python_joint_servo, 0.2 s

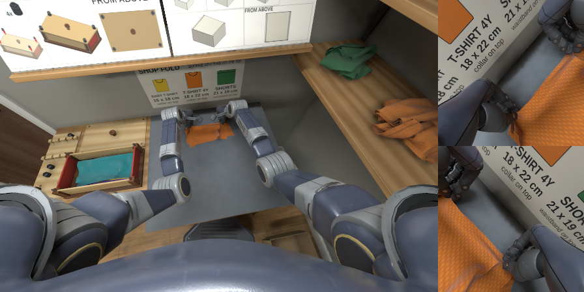R joints -13 45 -8 33 13 -42 -11, 658 -14 26, 0 1 -100, 91 42 0, 0, tips 15 38 125, 21 49 125, 7 49 126, -13 47 122, -27 49 109. L joints -22 34 37 56 -8 -49 -20, 631 159 26, 0 0 -100, -99 13 0, 0, tips 14 -45 123, 22 -52 126, 5 -48 126, -13 -47 122, -27 -49 109. Torso joints 660. Base. Head 0 60. Camera 101 0 724, 50 0 -87, 0 -100 0
right.servo_j([-0.225, 0.791, -0.141, 0.581, 0.226, -0.728, -0.193])
right.gripper.move(0.000)
right.move_thumb(0.015, 0.038, 0.125)
right.move_index(0.021, 0.049, 0.125)
right.move_middle(0.007, 0.049, 0.126)
right.move_ring(-0.013, 0.047, 0.122)
right.move_little(-0.027, 0.049, 0.109)
left.servo_j([-0.388, 0.600, 0.649, 0.975, -0.139, -0.858, -0.351])
left.gripper.move(0.000)
left.move_thumb(0.014, -0.045, 0.123)
left.move_index(0.022, -0.052, 0.126)
left.move_middle(0.005, -0.048, 0.126)
left.move_ring(-0.013, -0.047, 0.122)
left.move_little(-0.027, -0.049, 0.109)
torso.move(0.660)
base.move(0.000, 0.000, 0.000)
head.move(0.001, 1.048)

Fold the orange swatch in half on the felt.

right.move_thumb(0.020, 0.076, 0.104)
right.move_index(0.019, 0.030, 0.116)
right.move_middle(0.005, 0.037, 0.120)
right.move_ring(-0.013, 0.048, 0.122)
left.servo_j([-0.391, 0.588, 0.649, 0.975, -0.127, -0.832, -0.357])
left.move_thumb(0.020, -0.077, 0.105)
left.move_index(0.019, -0.030, 0.116)
left.move_middle(0.005, -0.036, 0.119)
